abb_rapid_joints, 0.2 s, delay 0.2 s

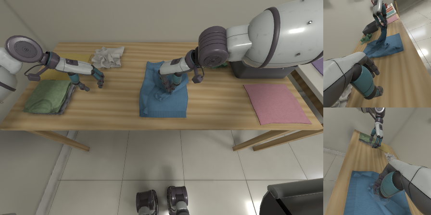R joints 128 56 -115 131 67 -40 29, 559 -81 940, 0 0 -100, 56 83 0, 0, tips 20 48 154, 29 59 154, 6 63 155. L joints 72 67 -49 109 96 -64 -38, 636 294 905, 0 1 -100, -34 94 1, 40, tips 21 -27 153, 30 -88 155, 6 -88 154. Torso joints 442. Base. Head -6 60. Camera 201 -7 1380, 50 -5 -86, -11 -99 0
T_ROB_R: MoveAbsJ [128.1,55.7,-115.0,131.0,66.9,-39.7,28.7], vmax, fine, tool0;
T_ROB_R: g_MoveTo 0.0;
T_ROB_R: Set_thumb [19.9,48.4,153.8];
T_ROB_R: Set_index [28.5,59.0,153.6];
T_ROB_R: Set_middle [6.2,62.5,154.7];
T_ROB_L: MoveAbsJ [71.8,66.6,-49.1,109.4,95.8,-63.7,-38.2], vmax, fine, tool0;
T_ROB_L: g_MoveTo 40.4;
T_ROB_L: Set_thumb [20.9,-27.2,152.9];
T_ROB_L: Set_index [29.8,-88.1,154.7];
T_ROB_L: Set_middle [5.9,-88.0,154.1];
Set_torso [442.2];
Set_base [0.0,0.0,0.0];
Set_head [-6.1,59.8];

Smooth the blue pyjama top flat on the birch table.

T_ROB_R: MoveAbsJ [125.8,49.6,-113.0,132.2,60.7,-41.8,37.8], vmax, fine, tool0;
T_ROB_R: g_MoveTo 0.3;
T_ROB_R: Set_thumb [24.9,80.2,140.3];
T_ROB_R: Set_index [28.7,41.3,145.7];
T_ROB_R: Set_middle [6.9,53.1,149.9];
T_ROB_L: MoveAbsJ [71.8,66.7,-49.0,109.4,95.8,-63.7,-38.2], vmax, fine, tool0;
T_ROB_L: g_MoveTo 40.7;
T_ROB_L: Set_thumb [21.8,-27.1,153.1];
T_ROB_L: Set_index [29.8,-87.8,154.9];
Set_base [0.1,0.0,0.0];
